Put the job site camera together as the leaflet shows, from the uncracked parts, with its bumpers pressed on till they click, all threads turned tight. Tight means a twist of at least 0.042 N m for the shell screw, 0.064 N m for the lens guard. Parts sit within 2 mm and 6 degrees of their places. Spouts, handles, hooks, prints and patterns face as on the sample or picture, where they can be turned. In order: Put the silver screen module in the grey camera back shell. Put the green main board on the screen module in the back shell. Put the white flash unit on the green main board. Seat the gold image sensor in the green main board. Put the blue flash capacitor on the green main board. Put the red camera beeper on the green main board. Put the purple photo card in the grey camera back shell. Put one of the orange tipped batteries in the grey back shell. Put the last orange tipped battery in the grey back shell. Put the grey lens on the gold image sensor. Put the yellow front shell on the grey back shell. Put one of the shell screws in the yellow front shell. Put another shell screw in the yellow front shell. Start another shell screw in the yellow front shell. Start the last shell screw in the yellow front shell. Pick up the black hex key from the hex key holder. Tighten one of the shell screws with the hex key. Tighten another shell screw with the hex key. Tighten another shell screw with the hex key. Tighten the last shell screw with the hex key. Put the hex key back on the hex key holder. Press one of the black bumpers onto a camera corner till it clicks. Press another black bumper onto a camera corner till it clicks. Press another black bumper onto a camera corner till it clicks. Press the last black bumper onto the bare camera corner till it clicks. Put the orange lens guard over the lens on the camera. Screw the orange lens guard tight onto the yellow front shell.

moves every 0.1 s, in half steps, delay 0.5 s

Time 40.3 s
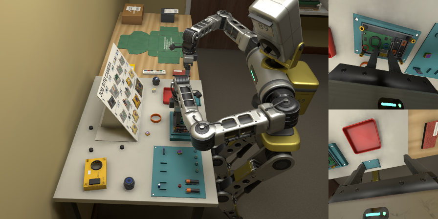C542 R537711552499600500501500600110e585659606 L526729481500600500499500400028e542679411

L504506404500480500500e543494416
L503516405500480500500e547498423
L502528409500482500500
L502538426499484499500
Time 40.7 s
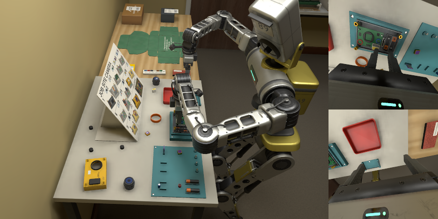C542 R537711552499600500501500600110e585659606 L526722473500600500503500400028e543676403

L501548453499488499500
L500542477500494500500
L500520492
hold
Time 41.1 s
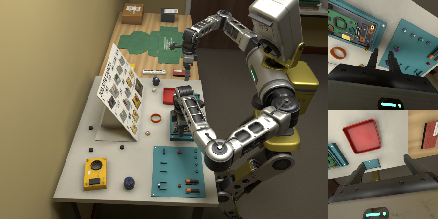C542 R538711552499600500501500600110e585659606 L527723452500600500518500402028e552675385

hold
L501508501500508500500
L501518501500514500500
L501524501500510500500
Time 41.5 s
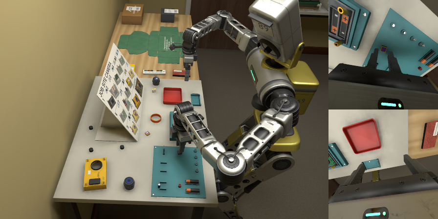C542 R537711552500600500501500600110e585659606 L527732441500600500527500404028e560678376

L501522501
L500514500
hold
hold
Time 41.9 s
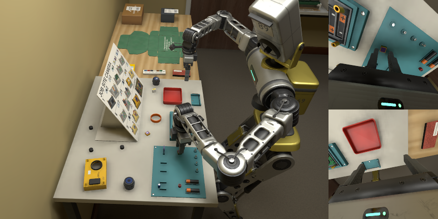C542 R537711552499600500501500600110e585659606 L527733441500600500524500403028e560678376

hold
L500500500500500500472
hold
hold
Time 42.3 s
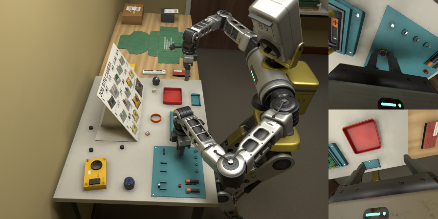C542 R537711552499600500501500600110e585659606 L527738441500600500520500402028e560680376

hold
L500494500
L500482500
L500462508500502500500
L502440524500506500500
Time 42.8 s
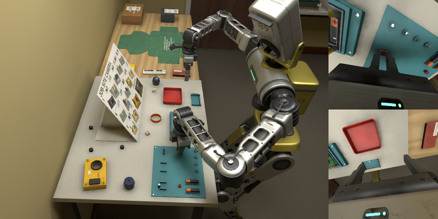C542 R537711552499600500501500600110e585659606 L527738441500600500520500402017e560680376

L504436551500508500500
L507450579500510500500
L510470599499514499500
L510484607500514500500
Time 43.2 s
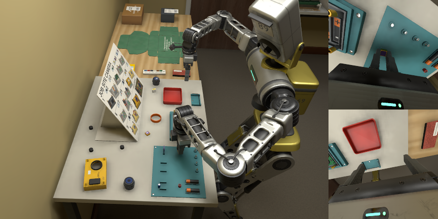C542 R537711552499600500501500600110e585659606 L527735441500600500520500402017e560680376

L510492607500514500500e453494591
L510498607500514500500
L508508600501512501500
L507522588501510501500
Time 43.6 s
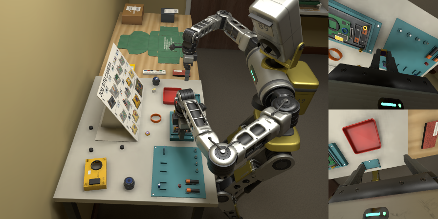C542 R538711552499600500501500600110e585659606 L528723454500600500513500401017e553676384

L505530561
L502526527
L500516503
hold
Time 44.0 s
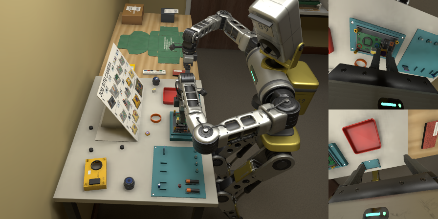C542 R538711552500600500501500600110e585659606 L530722478500600499502499400017e543675404

L500502500500502500500
hold
hold
L500504500
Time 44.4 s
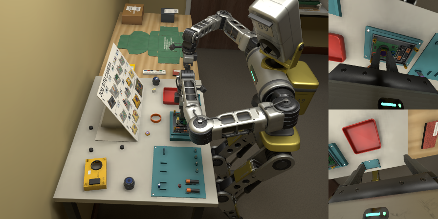C542 R537711552499600500501500600110e585659606 L531727488500600500499500400017e540678417

L500508500
L500514500
L500518500
hold
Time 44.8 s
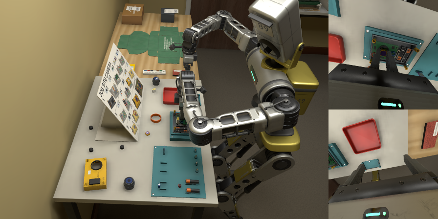C542 R537711552499600500501500600110e585659606 L531728488500600500498500400017e540678417

hold
L501504499
L501502499
hold
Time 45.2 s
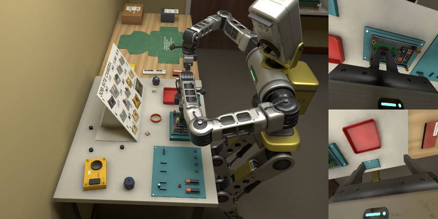C542 R537711552499600500501500600110e585659606 L531730488500600500498500400017e541679417

L500500500
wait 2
L499500499500500500510
L499500499500500500505
L500500500
hold
L500490500
L500474500
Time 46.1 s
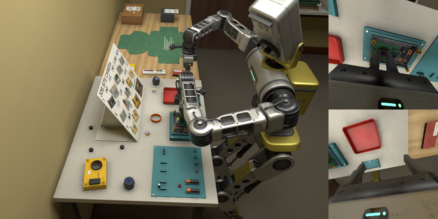C542 R538711552500600500501500600110e585659606 L531730488500600500498500400017e541680417

L497458486500492500500
L488450461500480500500
L481460431500468500500
L473480410500460500500
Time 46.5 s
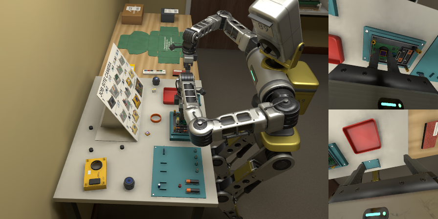C542 R537711552499600500501500600110e585659606 L531730488500600500498500400022e541680417

L470496399500454500500
L470502396500450500500e536496412
L470504396500448500500e538494420
L470504396499446499500e541496426
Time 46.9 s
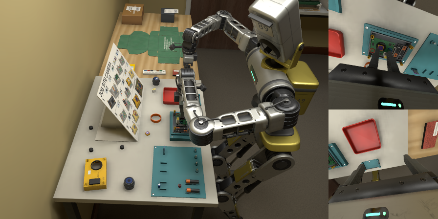C542 R537711552499600500501500600110e585659606 L530722484500600500505500400022e541676413

L470504396499446499500e543494433
L469504397500446500500
L470504399500446500500
L470504396500444500500
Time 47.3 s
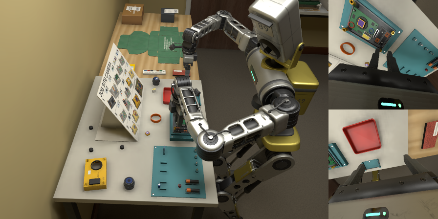C542 R537711552499600500501500600110e585659606 L524720463499600500538501408022e546675395

L470504396500446500500
L470504396500448500500
L470510399499450499500
L470522401499454499500
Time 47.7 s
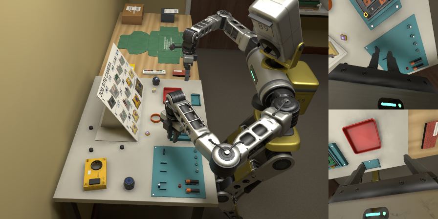C542 R537711552499600500501500600110e585659606 L517720440500600500572500431022e556674380

L475536417499460501500
L485550444499470501500
L493544470499482501500
L497522489
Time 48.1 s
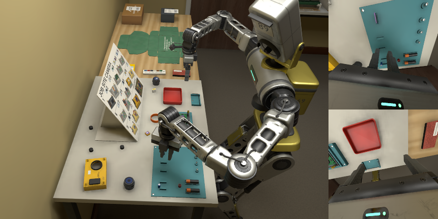C542 R538711552499600500501500600110e585659606 L511721417500600501594500466022e565673370

L499504499
hold
hold
L501510501
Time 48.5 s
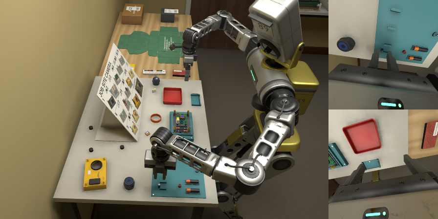C542 R538711552499600500501500600110e585659606 L506729400500600500600500495022e570675367

L501520504
L503524503
L500522500
L500516500
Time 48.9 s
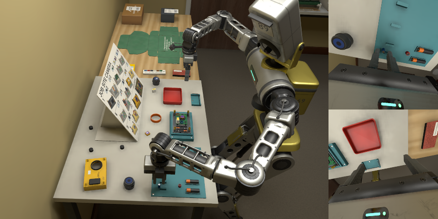C542 R537711552499600500501500600110e585659606 L505732398500600500600500498022e570676367

hold
L500500500
hold
hold
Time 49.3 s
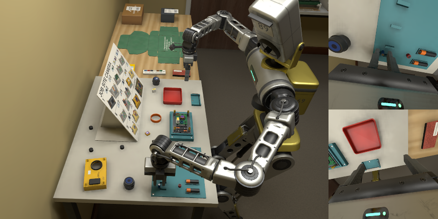C542 R537711552499600500501500600110e585659606 L505736399500600500600500498022e570677367

hold
L500500500500500500478
hold
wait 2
L500494500
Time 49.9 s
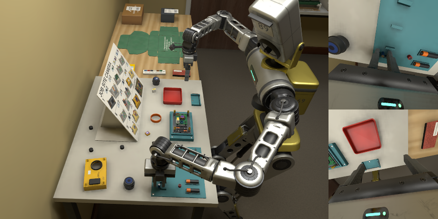C542 R537711552499600500501500600110e585659606 L505737399500600500600500498022e570678367

L500482500e500486497
L501460504500506500500
L504438515501518499500
L512434537501530499500
L519444563500540500500
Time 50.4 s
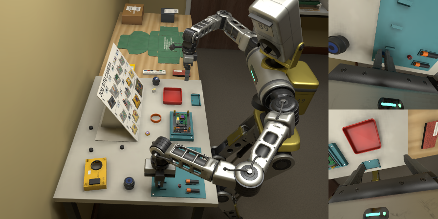C542 R537711552499600500501500600110e585659606 L505737399500600500600500498009e570678367

L525462583500546500500
L530478593500550500500
L530490596500550500500
L531496597500552500500
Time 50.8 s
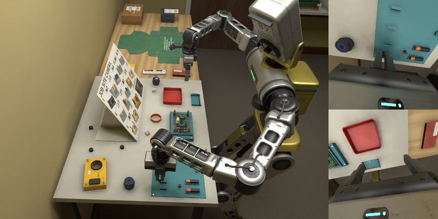C542 R537711552499600500501500600110e585659606 L506727401500600500599500489009e570674367

L531498597501554499500e461498537
L532498596501554499500
L531496594500554500500
L530496596500554500500
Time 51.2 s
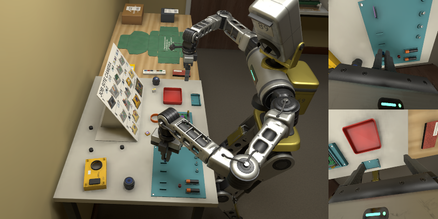C542 R538711552500600500501500600110e585659606 L512719419499600500589500455009e566673370

L530496596500552500500
L531496597500552500500
L531498597503550500500
L531502597503546500500
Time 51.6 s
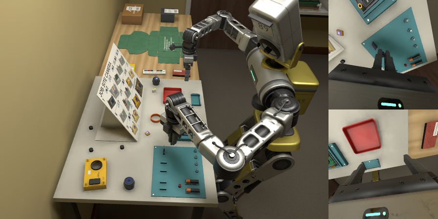C542 R538711552500600500501500600110e585659606 L519719441500600500564500423009e557673378

L528514586500542500500
L524532570500534500500
L516540546501522499500
L506534520
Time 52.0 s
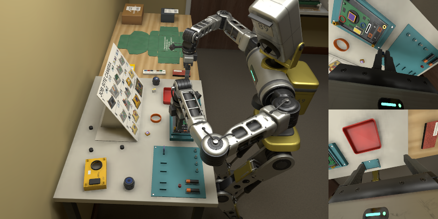C542 R537711552499600500501500600110e585659606 L526718462500600500529500404009e548674392

L500522503501502501500
L500510500
hold
hold
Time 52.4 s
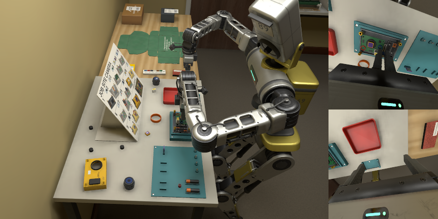C542 R537711552499600500501500600110e585659606 L532723479500600500500500400009e542676407

hold
L499506499
L499512499
L499518499
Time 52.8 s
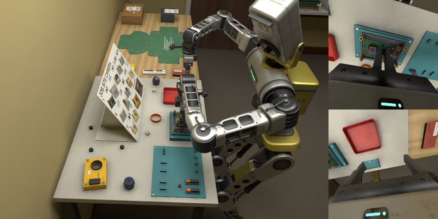C542 R537711552499600500501500600110e585659606 L532727480500600501498501400009e542679409

L500518500
L500514500
hold
L500506500
L500502500
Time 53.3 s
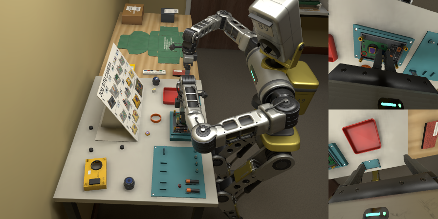C542 R537711552499600500501500600110e585659606 L532728480500600501498501400009e542679409

hold
hold
L500502500500500500510
L500502500500500500505
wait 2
L500490500
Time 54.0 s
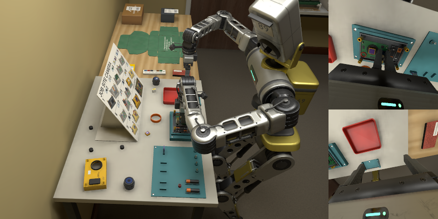C542 R538711552500600500501500600110e585659606 L532729480500600501498501400009e542680409

L500476500
L498464484500498500500
L497456458500496500500e505470460
L493464427500494500500
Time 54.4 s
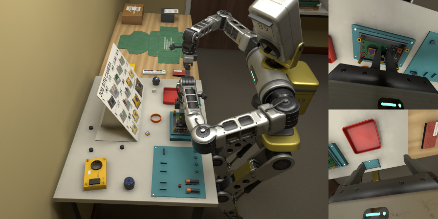C542 R537711552500600500501500600110e585659606 L532730480500600501498501400014e542680409

L493482404500492500500
L491496394499490499500
L493502393499490499500
L493504393500490500500
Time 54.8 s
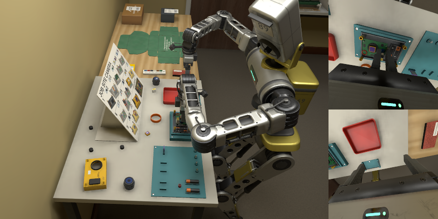C542 R537711552499600500501500600110e585659606 L532725479500600501499501400014e542678408

L491504391500490500500
L491504391499490499500
L491504391499490499500
L491504391500490500500
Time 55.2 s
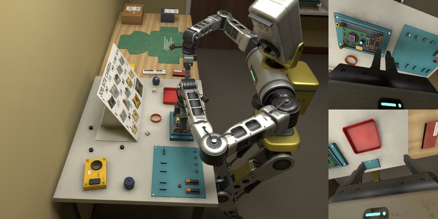C542 R537711552499600500501500600110e585659606 L530720460500600500505500400014e549675390

L491506391500490500500
L491512394499490499500
L492522397497490500500
L493538415499492501500
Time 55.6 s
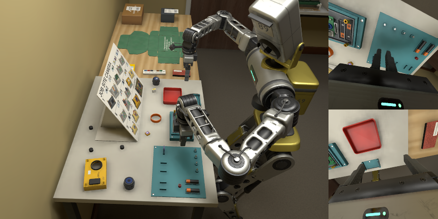C542 R537711552499600500501500600110e585659606 L528721436500600501512501401014e562673373

L496554443500494500500
L498548470500496500500e514500494
L500522489
hold
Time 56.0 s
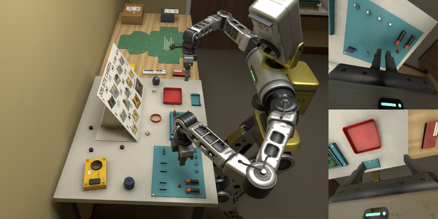C542 R538711552499600500501500600110e585659606 L526722412500600501520500402014e577671361

L499500501
hold
L500500500500500500508
hold
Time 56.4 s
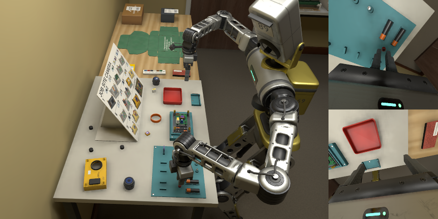C542 R537711552499600500501500600110e585659606 L525732399501600501524500403014e585671358

hold
hold
L501504501
L503512503
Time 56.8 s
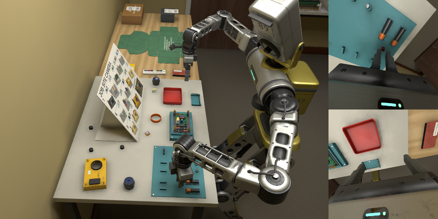C542 R537711552499600500501500600110e585659606 L525733399500600500525500403014e585671358

L501520504
L500524503
L500520500
hold
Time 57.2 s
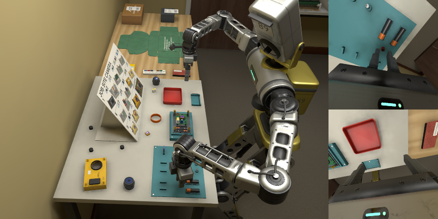C542 R537711552499600500501500600110e585659606 L525733399500600500525500403022e585671358

L500502500
hold
hold
L500500500500500500478
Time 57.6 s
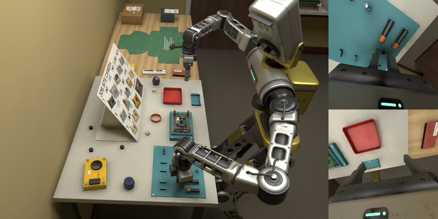C542 R537711552499600500501500600110e585659606 L526737399500600500525500403022e584672358

hold
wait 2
L500494500
L500482500
L500460506500502500500
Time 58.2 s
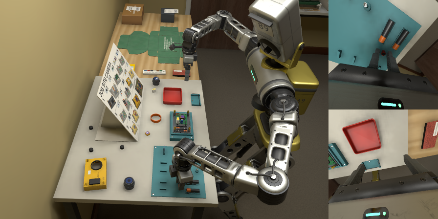C542 R537711552499600500501500600110e585659606 L526738399500600500525500403020e584673358

L499434518500506500500
L499428544500510500500
L501442576499514499500
L501462599499516499500
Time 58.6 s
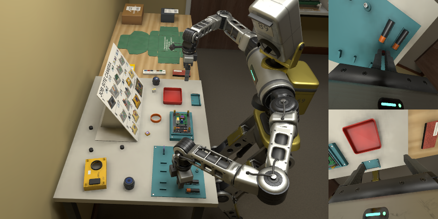C542 R537711552499600500501500600110e585659606 L526737399500600500525500403011e584672358

L500480609500516500500e428502542
L502494610501516499500
L500496612501518499500
L500496612501518501500
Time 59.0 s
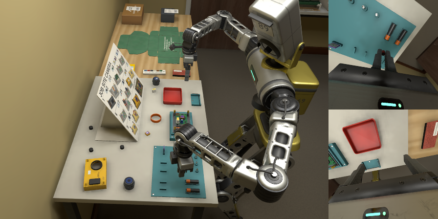C542 R538711552499600500501500600110e585659606 L526724406500600500519500402011e582670359

L499496610501518501500
L500498612500518500500
L500498612500518500500
L500496612501518501500
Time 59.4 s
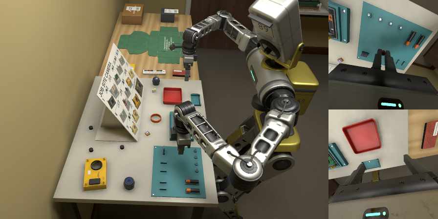C542 R538711552500600500501500600110e585659606 L526720430501600500507500400011e567671368

L500496612503518500500
L502498610501516499500
L502500610500516500500e470490599
L500514600501514501500
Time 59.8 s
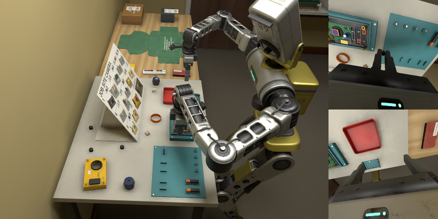C542 R537711552499600500501500600110e585659606 L526719454500600500493500400011e552673385

L500534583501512501500
L499544555
L499540524
L500526503
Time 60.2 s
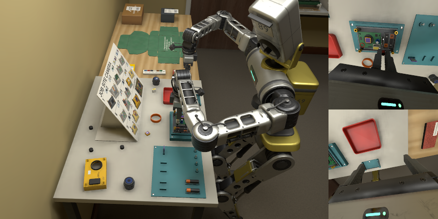C542 R537711552499600500501500600110e585659606 L526718478501600500480500402011e542674406

L501512499
L500502500500502500500
hold
L500500500500500500500
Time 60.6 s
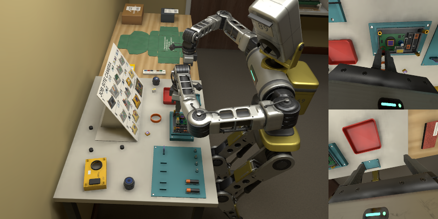C542 R537711552500600500501500600110e585659606 L526725494501600500473500404011e539675423

hold
L501504499
L500512497500498500500
L499518499
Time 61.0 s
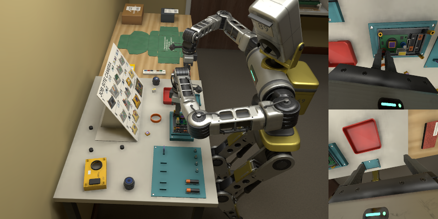C542 R537711552499600500501500600110e585659606 L526728494500600500472500404011e540677423

L500516500
L500512500
L500506500
L500502500
L500500500
